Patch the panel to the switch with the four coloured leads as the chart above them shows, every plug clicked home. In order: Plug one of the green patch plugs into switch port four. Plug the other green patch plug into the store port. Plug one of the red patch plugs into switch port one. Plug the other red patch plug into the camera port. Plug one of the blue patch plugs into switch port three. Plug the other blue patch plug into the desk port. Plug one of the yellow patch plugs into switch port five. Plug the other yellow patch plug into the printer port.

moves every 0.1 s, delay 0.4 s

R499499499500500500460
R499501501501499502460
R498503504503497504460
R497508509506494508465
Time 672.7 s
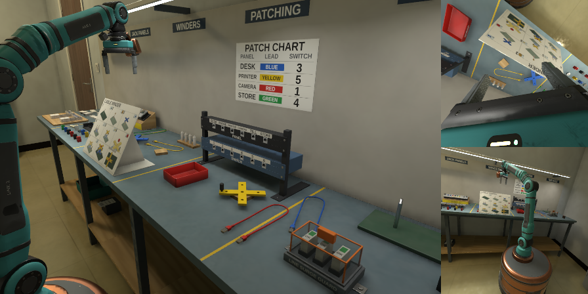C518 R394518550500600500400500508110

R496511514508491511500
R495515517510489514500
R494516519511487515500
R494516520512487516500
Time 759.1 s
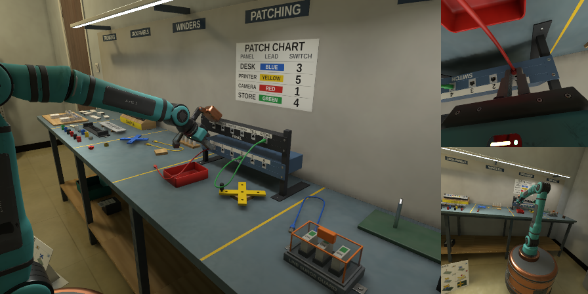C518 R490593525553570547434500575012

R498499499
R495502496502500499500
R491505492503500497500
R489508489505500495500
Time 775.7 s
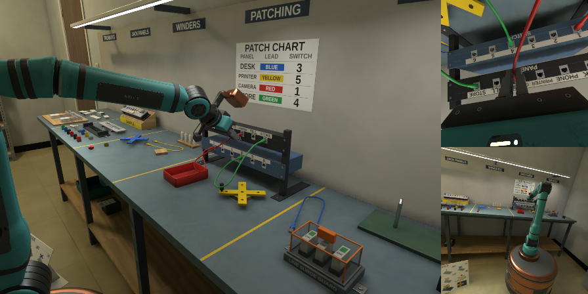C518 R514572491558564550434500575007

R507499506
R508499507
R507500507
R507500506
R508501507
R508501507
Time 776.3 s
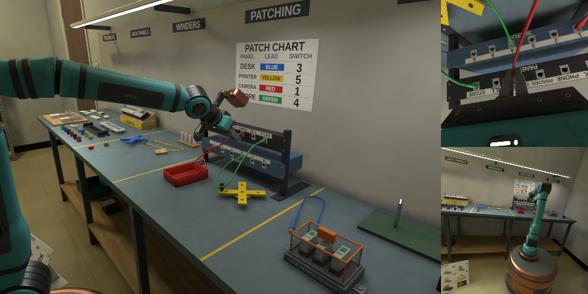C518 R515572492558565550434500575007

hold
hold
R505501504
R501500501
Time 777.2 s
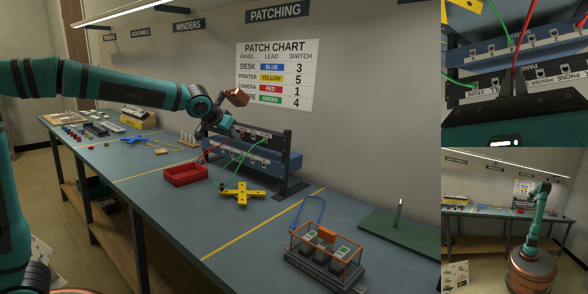C518 R515572492558565550434500575007

R498499498500500501522
hold
hold
hold
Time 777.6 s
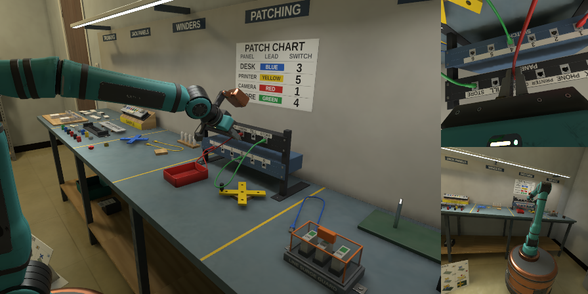C518 R515572492558564551434500575007

R495495496
R488487490
R478477480
R467468470
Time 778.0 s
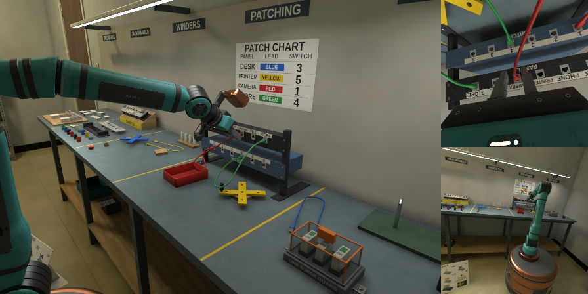C518 R515572492557564551434500575029

R464469462500503500500
R469476455500509500500
R479488453499516501500
R491499453499522502500
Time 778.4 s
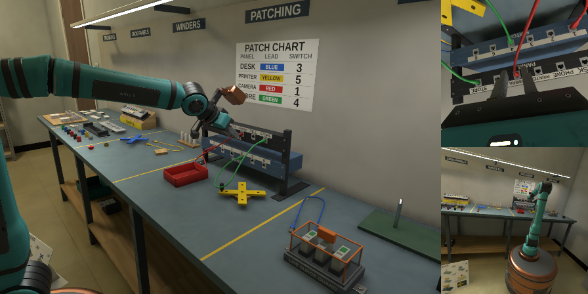C518 R510567487557564551434500575029

R499505455499525503500
R503509456499526503500
R504509456499526502500
R505509457499526502500
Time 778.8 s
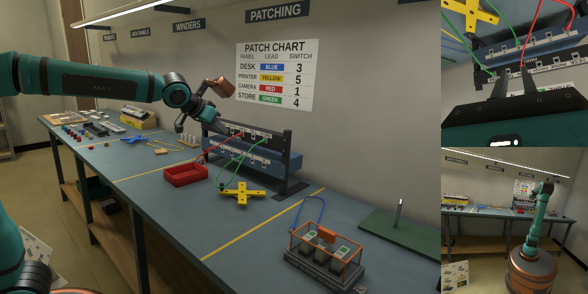C518 R502562473563565542445499583029

R507510458499526502500
R509511459499527502500
R511511460499527503500
R513511461499527503500
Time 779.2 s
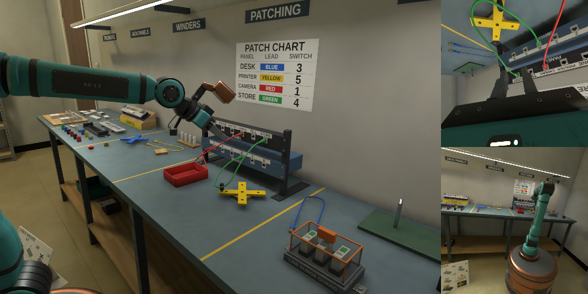C518 R503565459570567523470498595029

R515511462500526503500
R516512463500526502500
R518512464500527502500
R520513465500527502500
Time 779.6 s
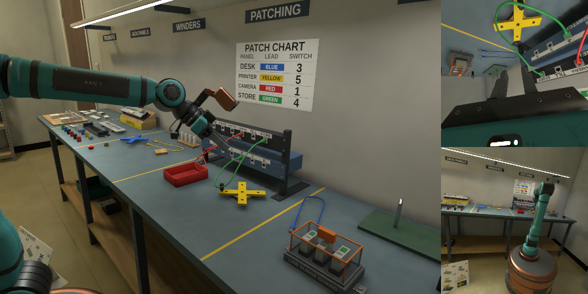C518 R506569447572570503498498600029

R521512467501527502500
R522513467501526502500
R522512467501526502500
R521513467501526503500
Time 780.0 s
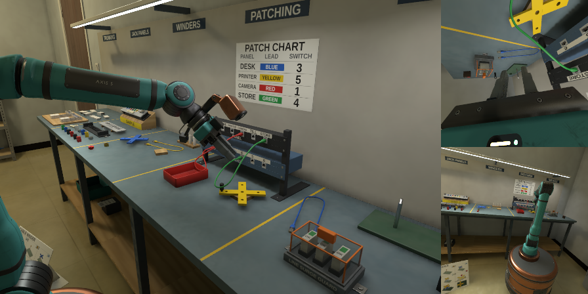C518 R512573436568572483526498597029

R521512468501526503500
R521512469501526503500
R521512470501526502500
R522512472501526502500
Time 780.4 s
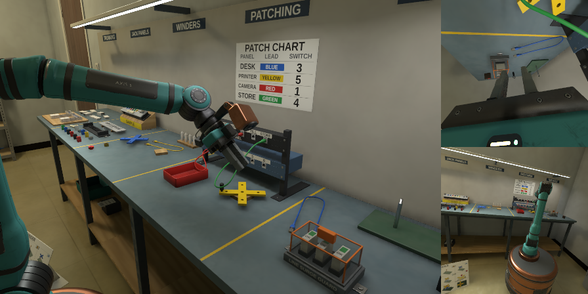C518 R519577426559574466552498585029

R522512475501526502500
R524510478501526502500
R525510482501526501500
R526510485502526501500
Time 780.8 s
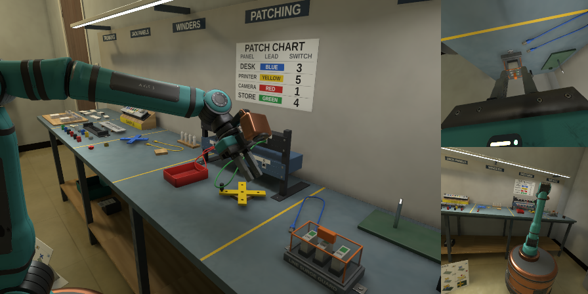C518 R526581416545576453574498567029

R527509489502526501500
R529509492502526501500
R531508495502526501500
R532508498502526501500
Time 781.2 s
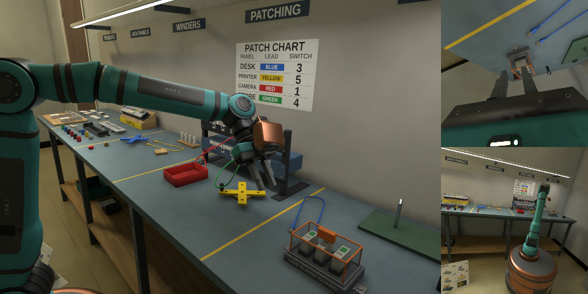C518 R534585410528578444590499544029

R532508500502526500500
R532508502503526500500
R533508503503526500500
R533507503503526500500
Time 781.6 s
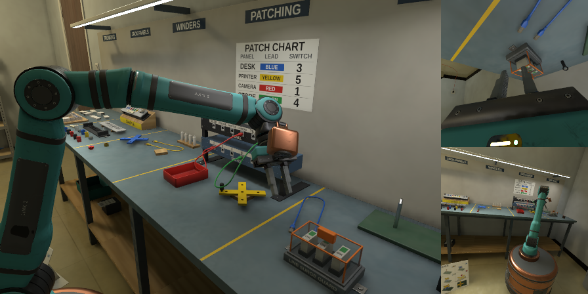C518 R544588408511579440599499516029

R533507503502525500500
R532507504502524500500
R528506503502521500500
R523505502502518500500
